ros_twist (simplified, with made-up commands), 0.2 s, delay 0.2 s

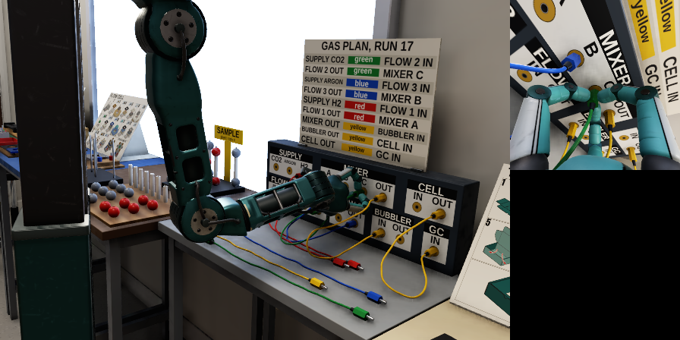R 581 172 135, 93 36 -7, 34 -77 54, 14, tips 0 -17 136, 11 7 135, -14 8 136. Base. Camera -50 -882 456, 31 93 -22, 95 -31 3

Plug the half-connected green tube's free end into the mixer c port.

twist: {linear: {x: 0.000, y: -0.002, z: -0.001}, angular: {x: 0.00, y: 0.00, z: 0.00}}
gripper: {position: 0.031}
thumb: {thumb_x: 0.000, thumb_y: -0.009, thumb_z: 0.000}
index: {index_x: 0.021, index_y: 0.012, index_z: 0.002}
middle: {middle_x: -0.013, middle_y: 0.007, middle_z: 0.000}
cmd_vel: {linear: {x: 0.000, y: 0.000}, angular: {z: 0.00}}
